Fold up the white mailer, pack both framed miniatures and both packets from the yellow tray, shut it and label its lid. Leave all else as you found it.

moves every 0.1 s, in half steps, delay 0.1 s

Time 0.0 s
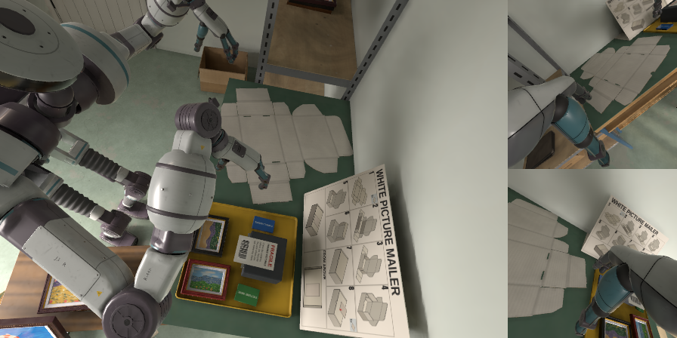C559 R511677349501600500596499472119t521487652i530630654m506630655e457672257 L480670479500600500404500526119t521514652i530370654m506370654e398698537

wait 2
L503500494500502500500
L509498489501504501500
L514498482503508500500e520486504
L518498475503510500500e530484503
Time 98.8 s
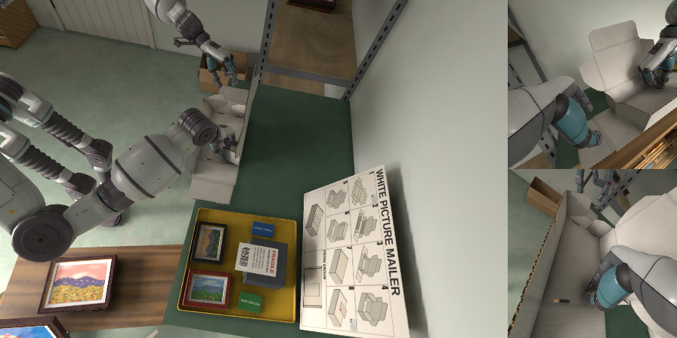C559 R499705384520596481553506585000t521540653i526557651m508557579e395673298 L493693464534586461418547533033t521479653i521405655m509446593e375640573

L483514540511498479500
L484516539509498481500
L484528533508500479500
L487544531507500480500
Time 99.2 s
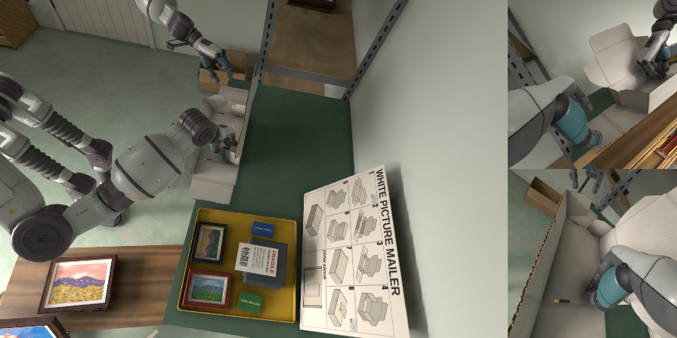C559 R499705384520596481553506585000t521540653i526557651m508557579e395673298 L489694473547582467426557535033t521479653i521405655m509446593e363643576

L495556524505498482500
L508560503503498486500
L523556481500498492500
L540534464
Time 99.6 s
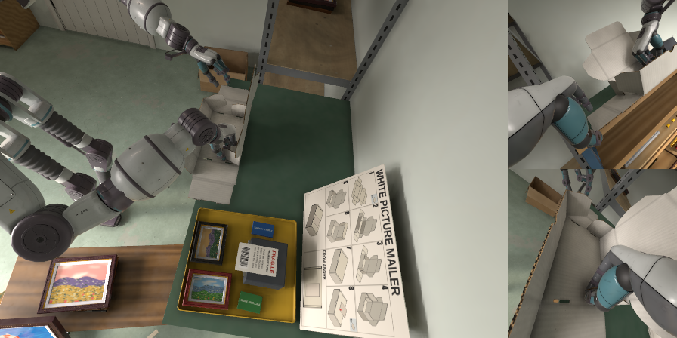C559 R499705384520596481553506585000t521540653i526557651m508557579e395673298 L488705476556577470433564537033t521479653i521405655m509446593e352658571

L543510458
L537476466
L524454476
L512430484501498501500
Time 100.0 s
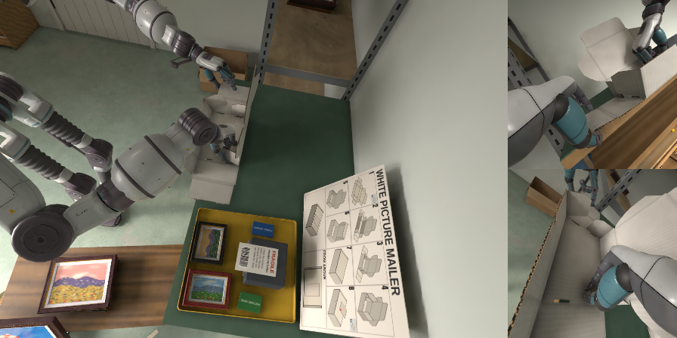C559 R499705384520596481553506585000t521539653i526557651m508557579e395673298 L495704469557576470433565536034t521479653i521405655m509446593e358665566

L508418485501494501500t501499500e527452521
L502412476499490501500e525466512
L500418465499484501500e527494497
Re485510492 L498426450500476500500t500498500e532530473
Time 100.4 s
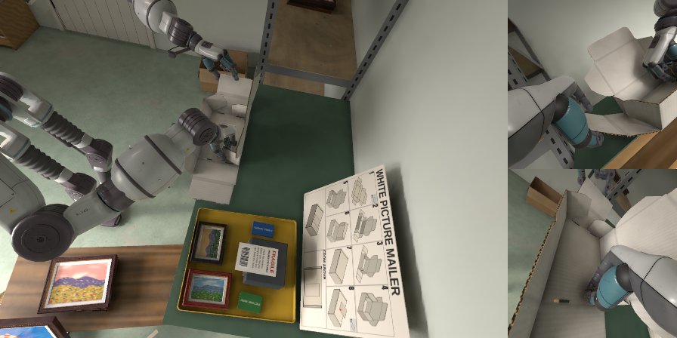C559 R499705384520596481553506585000t521539653i526557651m508557578e396673298 L495687465558576472431565532034t521480653i521405655m509446593e364657569

L499432436501472501500e543562450
L498444423501470501500e553590422
L494462416501468501500e560602402
L485484421501472501500t501498500
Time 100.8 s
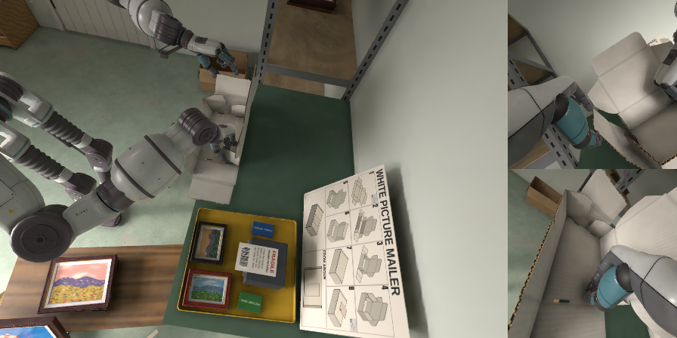C559 R499705384520596481553506585000t521539653i526557651m508557578e396672298 L494673453562577484426564518033t521479653i521405655m509446593e372667560

L475506434501478501500
L459538464501486504500
L445560488501494507500
L439570502502498509500t501501500e446512515
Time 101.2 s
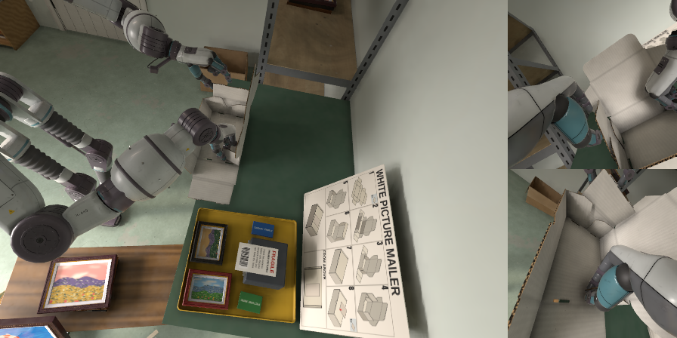C559 R499705384520596481553506585000t521539653i526557651m508557578e396672298 L486675443562578493423563508031t521477653i521405655m509446593e377684544

L443568498502500509500
L461556476t500502500
L484538455
L517520460
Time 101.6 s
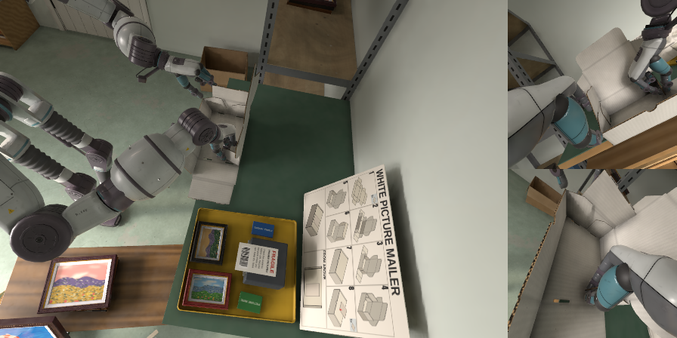C559 R499705384520596481553506585000t521539653i526557651m508557578e396672298 L475687440559580493420560509033t522478653i521404655m509446593e367687545

L539514475
L552508485501502504500i501502499e539500483
L549510485502504509500t500499500e544492489
L539512480503508519500e557482494
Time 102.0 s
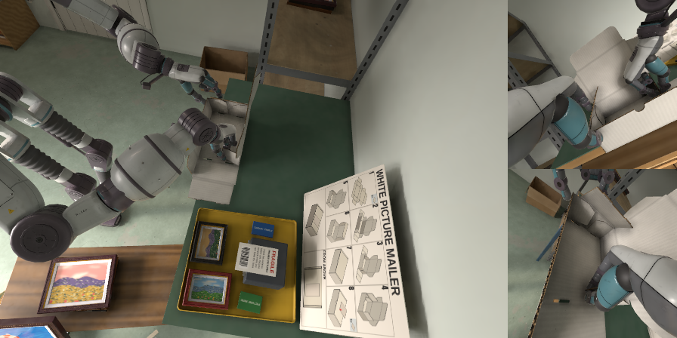C559 R499705384520596481553506585000t521539653i526557651m508557578e396672298 L481688436559581494420559509034t521480653i521405654m509446593e371691538

L525518474506512527500i500501500
L515514481506510522500t500496500i500502501
Lt501493499i501505500m500500497
Lm500501496
